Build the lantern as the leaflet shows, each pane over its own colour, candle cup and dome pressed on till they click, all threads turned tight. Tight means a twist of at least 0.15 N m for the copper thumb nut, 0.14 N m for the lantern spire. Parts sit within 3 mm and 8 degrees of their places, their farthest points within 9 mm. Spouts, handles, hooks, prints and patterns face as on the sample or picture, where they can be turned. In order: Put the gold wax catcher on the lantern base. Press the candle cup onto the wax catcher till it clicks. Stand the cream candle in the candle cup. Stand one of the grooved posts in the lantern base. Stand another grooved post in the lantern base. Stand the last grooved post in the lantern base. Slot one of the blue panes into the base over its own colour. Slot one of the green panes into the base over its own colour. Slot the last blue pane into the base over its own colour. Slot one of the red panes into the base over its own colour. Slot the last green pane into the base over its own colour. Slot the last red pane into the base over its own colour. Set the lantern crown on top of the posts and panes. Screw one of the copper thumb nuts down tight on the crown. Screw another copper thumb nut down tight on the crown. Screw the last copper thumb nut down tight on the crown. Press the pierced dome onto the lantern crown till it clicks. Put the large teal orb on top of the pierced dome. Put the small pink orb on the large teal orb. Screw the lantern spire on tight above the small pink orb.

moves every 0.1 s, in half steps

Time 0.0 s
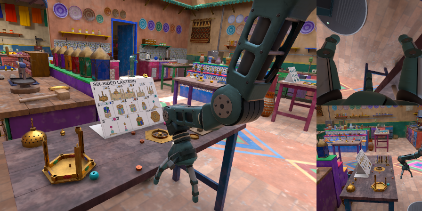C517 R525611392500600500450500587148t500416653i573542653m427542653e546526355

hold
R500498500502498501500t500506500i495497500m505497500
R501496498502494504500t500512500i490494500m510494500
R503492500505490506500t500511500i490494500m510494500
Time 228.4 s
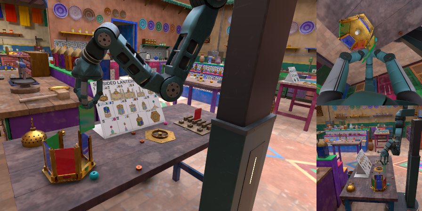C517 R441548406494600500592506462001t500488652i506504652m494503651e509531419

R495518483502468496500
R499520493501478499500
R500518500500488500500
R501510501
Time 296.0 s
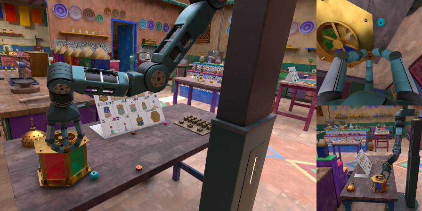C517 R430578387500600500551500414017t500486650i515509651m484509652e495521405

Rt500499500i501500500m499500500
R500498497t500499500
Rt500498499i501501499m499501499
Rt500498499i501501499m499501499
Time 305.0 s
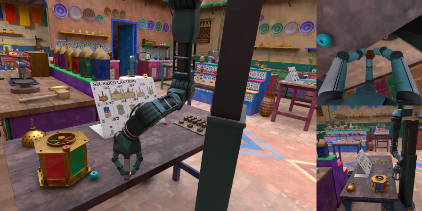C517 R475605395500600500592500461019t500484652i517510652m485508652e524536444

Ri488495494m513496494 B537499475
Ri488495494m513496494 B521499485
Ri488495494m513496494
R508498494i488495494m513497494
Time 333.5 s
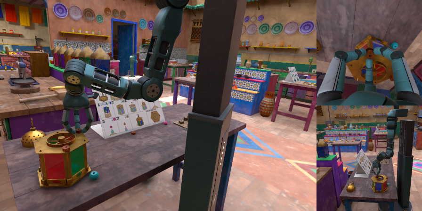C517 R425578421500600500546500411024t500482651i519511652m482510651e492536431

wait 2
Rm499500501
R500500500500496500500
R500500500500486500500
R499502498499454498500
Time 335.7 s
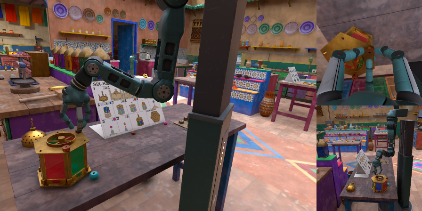C517 R426574420500600500600500504031t500477652i520512652m479512653e504537437

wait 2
R500498500t500504500i496498500m505497500
R500496500
R500498500t500504500i496498500m505497500
R500502500t500504500i496498500m504498499
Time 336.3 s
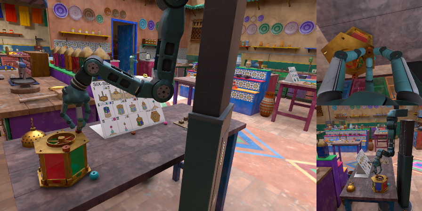C517 R426574420500600500600500504022t500480652i517510652m484510653e504537437

Rt500506498i492495496m509495496
R500502500t500501500i498499500m501499500
Rt500503499i495497498m505497498
Rt500509496i489494494m511494494
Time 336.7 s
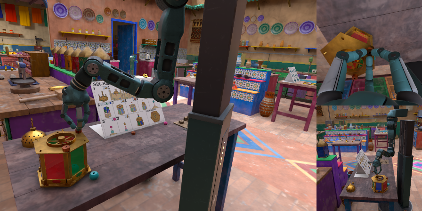C517 R426574420500600500600500504013t500484651i513507651m488507651e504537437

R500502500500506500500t500500501i499500500m501500500
R500508500500546500500i505503503m494503503
R502516499499590498500
R499512498500610500500
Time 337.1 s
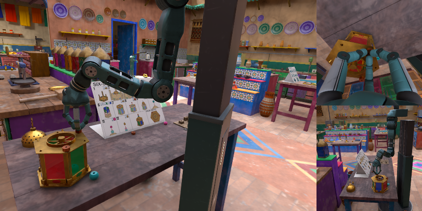C517 R426575420500600500596500472008t500485652i510506650m491505650e502537436

R501512497502614499500i505503503m494503503
R499506498501616497500t500499500i506504503m493504503
R499500498499602498500i507504504m492505504
R499494498502524499500i508504504m492505504
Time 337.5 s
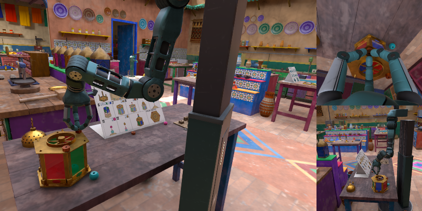C517 R426575420500600499554500416011t500484652i511506651m489506651e492536431

R501490497502438499500i507504504m496503502
R504492500499394498500m501499500
R503496503500384500500i499500500m503498499
R502504504500384500500i497498498
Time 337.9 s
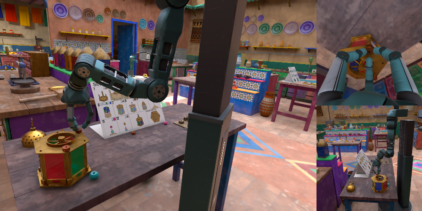C517 R426573420501600500589499455020t500483652i518510655m484509653e499537434

R498512501499400503500
R497516499499480503500
R500514500500564500500
R502508499500606500500
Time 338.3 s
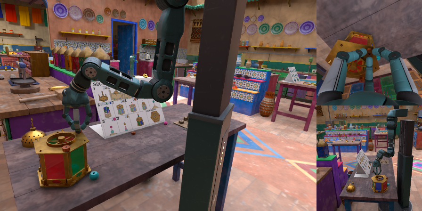C517 R426576420500600500596500473017t500483652i515509653m486508653e502537436

R500506500500616500500i499499500
R498502501502618499500t500501500
R500494500501604497500i498499500
R500488500502526499500t500502500i497498499
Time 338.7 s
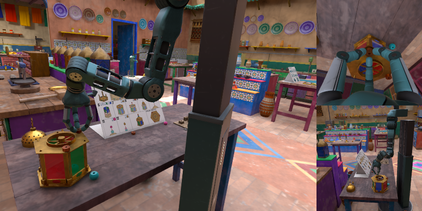C517 R426575420500600499548500412019t500482653i516509653m485509653e492536431

R501486502502440499500
R504490500500394500500
R503494503500386500500i501500500
R501504502500386500500
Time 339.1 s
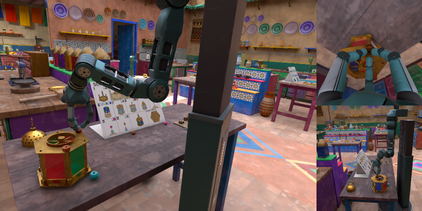C517 R426573420501600500584499446015t500484653i513508652m486508653e499537434

R498512501501400502500t500499500
R498516501501478502500
R500516500500564500500
R502510499500606500500
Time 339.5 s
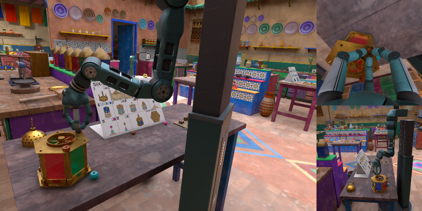C517 R426576420500600500598500482016t500484653i514508652m486508653e502537436

R500506500500616500500
R500502500500618500500t500501500
R500494500502604499500i498499500
R500488500502526499500t500502499
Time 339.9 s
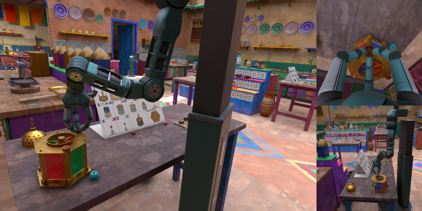C517 R426575420500600500548500412019t500482653i516509653m485508653e492536431

R500484500501440497500
R503490503499394498500
R503496503500386500500
R503506501501384502500
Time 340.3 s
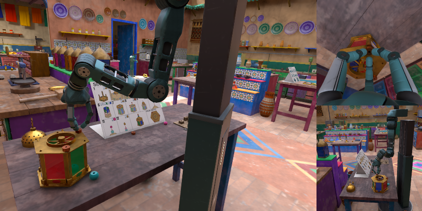C517 R426573420501600500589499455016t500484652i514508653m486508653e499537434

R498512501499400503500
R498516501499480503500
R500514500500564500500
R501510497500606500500i501500500
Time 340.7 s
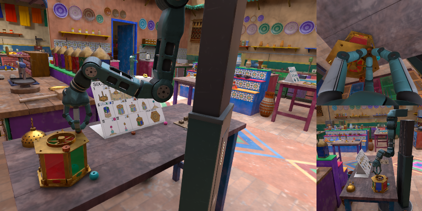C517 R426575420500600500596500473015t500484652i514508652m486508653e502537436

R499508498500616500500
R500502500502618499500t500500501
R500496500501604497500
R500490500502526499500
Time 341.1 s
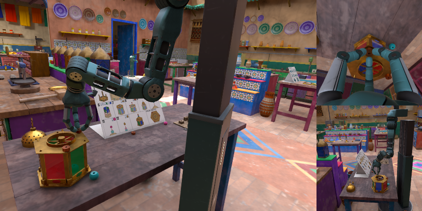C517 R426575420500600499548500412018t500483653i515509653m486508653e492536431

R500486500502440499500
R503488501500394500500
R503494503500386500500
R503506501500386500500
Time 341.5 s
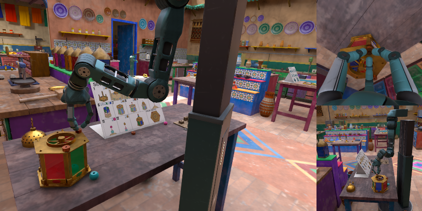C517 R426573420501600500589499455016t500484653i515508652m486508653e499537434

R498514501501400502500
R498516501501478502500
R500514500500564500500
R502510499500606500500t500500499
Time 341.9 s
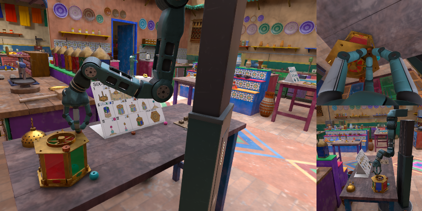C517 R426576420500600500596500473017t500484653i515509652m486508653e502537436

R502508499500616500500
R500502500500618500500
R499494503502604499500i498499500
R500488500502526499500t500502499
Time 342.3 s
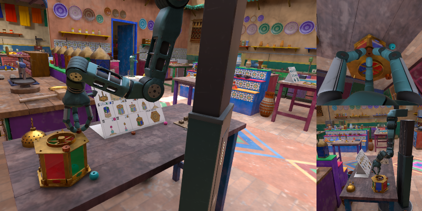C517 R426575420500600500548500412019t500482653i516509653m485509653e492536431

R502484499500440500500i497498499
R503488501500396500500t500501500
R503496503500386500500i499500500
R501506502500384500500
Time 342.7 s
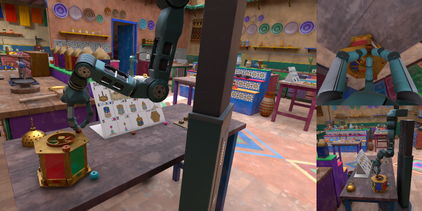C517 R426573420501600500589499455015t500484652i513508652m486508653e499537434

R498512501501394502500i501500500
R498508501501434502500
R500504500501474502500
hold
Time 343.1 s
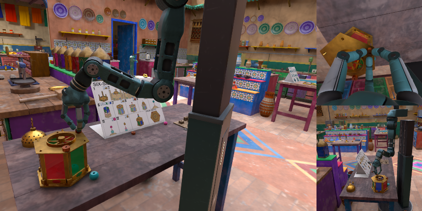C517 R426575420500600500600500505016t500484652i514508652m486508653e504537437

hold
Rt500497500i503502500m498501499
Rt500491500i508505500m493504499
Ri507504500m493504500
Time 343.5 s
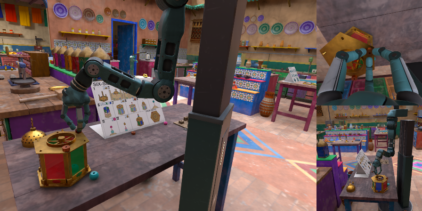C517 R426575420499600500600501505021t500481652i517510652m484509652e504537437

hold
hold
hold
R500502500
R498506501
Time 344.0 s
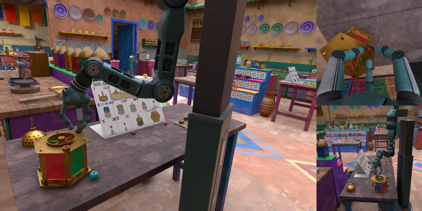C517 R426575420499600500600500505032t500475652i521512652m479512652e504537437

R498510501
R498512501
R498512501
hold
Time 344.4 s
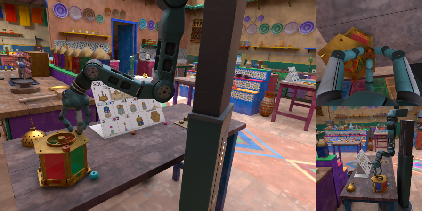C517 R425578420500600500600500505032t500475652i521512652m479512652e505537437

hold
hold
Rt500504500i496498500m504498500
hold
Rt500504500i496498500m504497500
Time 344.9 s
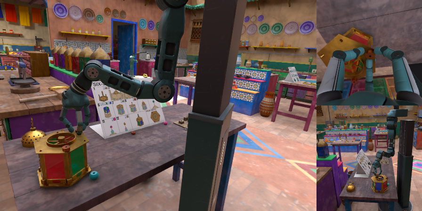C517 R425578420500600500600500505027t500478652i519511652m481511653e505537437

Rt500504500i496498500m504497500
Rt500504500i496498500m504498500
Rt500499500i499499499m502499499
Rt500504497i491495495m509495495
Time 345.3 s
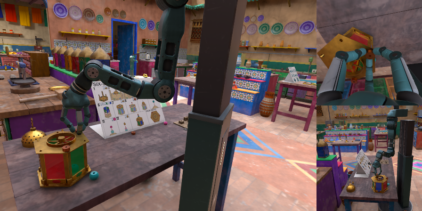C517 R425578420500600500600500505022t500481652i517510653m483510653e505537437

Rt500511494i484491490m517490490
Rt500517491i476486485m524486484
Rt500522488i469482477m531482476
Rt500522487i468482476m532482475
hold
R497498499500504500500m531482476
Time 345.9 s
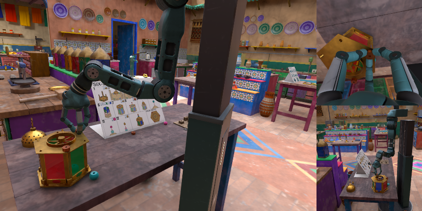C517 R425578420500600500600500504017t500485650i515509651m485509651e505537437

R497498499500508500500t500520488i470483478
R498498501500526500500m531482477
R498498501500550500500
R498498501500568500500
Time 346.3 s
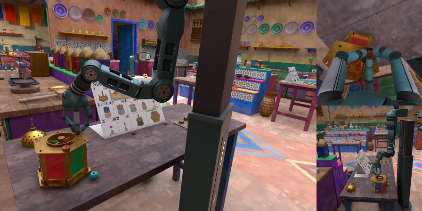C517 R425578420500600500598500479017t500485650i515509651m485509651e504537436

R500498500500574500500
R500498500500576500500
R500498500500576500500
R500498500500576500500
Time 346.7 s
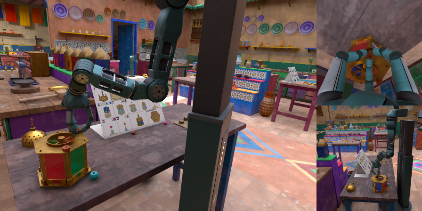C517 R425578420500600500573500432017t500485650i516509652m485509651e498537433

R502498499500574500500
R502498499500558500500
R501498497500530500500
R499498498500510500500
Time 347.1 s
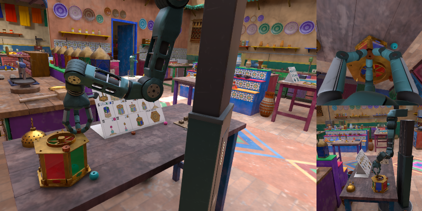C517 R426578421500600500547500412017t500485650i515509651m485509652e493536431

Rt500519489i469484478m531483477
Ri469484478m531484477
Rt500510495i483491490m517491490
Rt500500499i499500500m501500500
Rt500499500i501500500m499500500
